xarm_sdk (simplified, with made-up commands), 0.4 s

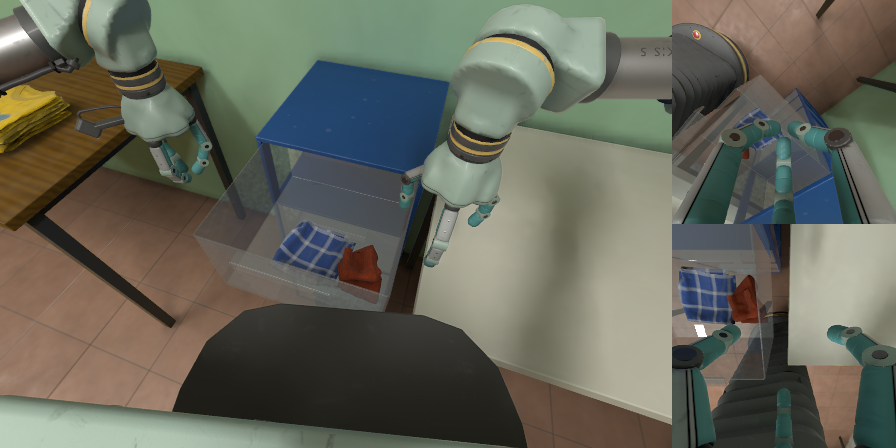R 386 -123 938, 0 0 -100, -69 -72 0, 107, tips 0 -62 147, 53 31 146, -54 31 147. L 468 300 942, 0 0 -100, 45 89 0, 11, tips 0 14 146, 12 -6 147, -11 -7 146. Base. Camera 99 7 1308, 60 5 -80, 9 -100 0
right.set_servo_cartesian([385.7, -123.5, 937.7, -179.8, 0.1, -44.0])
right.set_gripper_position(643)
right.move_thumb(0.0, -61.9, 146.7)
right.move_index(53.2, 31.0, 146.4)
right.move_middle(-53.5, 30.8, 146.6)
left.set_servo_cartesian([467.7, 299.6, 942.2, 179.9, 0.0, 153.2])
left.set_gripper_position(64)
left.move_thumb(0.0, 13.6, 146.4)
left.move_index(11.5, -6.4, 146.8)
left.move_middle(-11.5, -6.8, 146.3)
base.move(0.0, 0.0, 0.0)

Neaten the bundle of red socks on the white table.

right.set_servo_cartesian([384.9, -125.9, 938.2, -180.1, 0.1, -44.0])
right.set_gripper_position(640)
right.move_thumb(0.0, -61.7, 146.3)
right.move_index(53.4, 31.0, 146.3)
right.move_middle(-53.1, 30.7, 146.1)
left.set_servo_cartesian([467.9, 299.8, 942.0, 179.9, 0.0, 153.2])
left.set_gripper_position(137)
left.move_thumb(0.0, 26.6, 146.4)
left.move_index(18.5, -11.4, 145.8)
left.move_middle(-19.5, -10.8, 145.3)
